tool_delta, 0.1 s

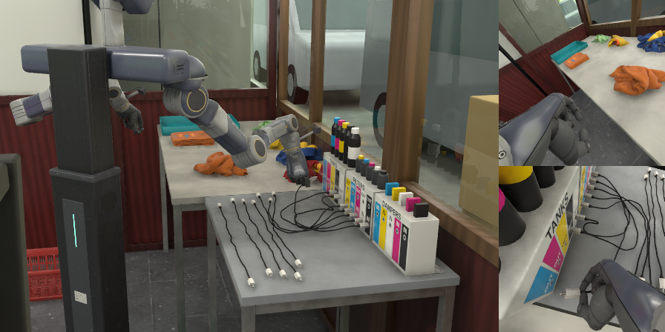R 217 650 2027, 32 83 46, 4 47 -88, 0, tips 13 38 106, 19 52 108, 6 46 61, -10 44 54, -23 42 50. L -422 497 2177, 26 97 -1, -7 0 -100, 7, tips 18 -31 106, 18 -63 108, 7 -44 74, -10 -40 66, -21 -40 59. Base. Camera 692, 0 28 96, 100 0 0

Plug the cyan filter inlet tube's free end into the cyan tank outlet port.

R499500499501501498501t507513492i503488492m500500500r500500501l501500501 L501499500500500500499t500501500i500500501m500500499r500500500l500500500
